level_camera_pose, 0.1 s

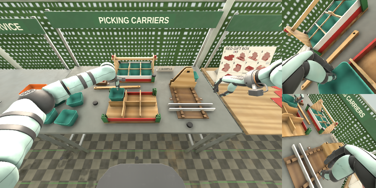R 362 335 304, 0 100 0, -34 0 94, 15, tips 12 25 104, 18 53 105, 3 53 105. L -163 488 483, 1 98 -17, 5 -17 -98, 0, tips 13 -32 105, 18 -43 106, 3 -45 105. Base. Head 0 42. Camera 578, 0 75 66, 100 0 0
R590584326500600500466500594015t500500500i500500500m500500500 L459622371501598483505483402000t500500500i500500500m500500500 B500500500 E500500

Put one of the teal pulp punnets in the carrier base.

R591584326500600500465500594015m500501500 L459627371501598483506483402000t501493498i500504499m500502499
